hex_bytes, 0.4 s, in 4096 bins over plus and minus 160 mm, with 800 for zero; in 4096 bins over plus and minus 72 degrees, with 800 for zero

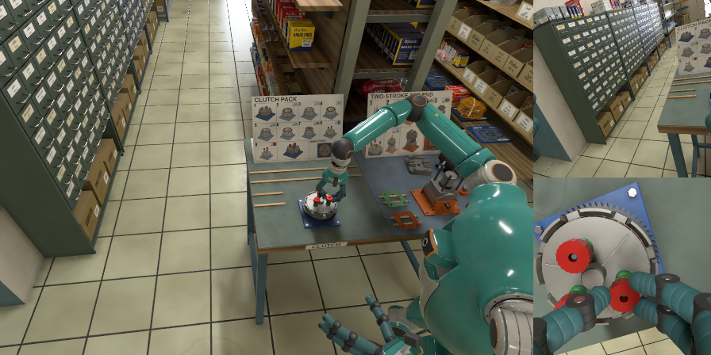R 270 900 828, -1 100 1, 99 1 -17, 14, tips 0 -17 145, 12 13 145, -12 15 146. L 202 674 291, -55 7 83, 79 36 50, 126, tips 0 75 145, 12 -74 147, -12 -74 147. Base. Camera 1011, 3 70 72, 100 -4 0

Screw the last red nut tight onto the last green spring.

81881B7F77FD7FBD1CFFF80081C7FF800800800800800800800800800800800800000800800800800800800800800800800800800
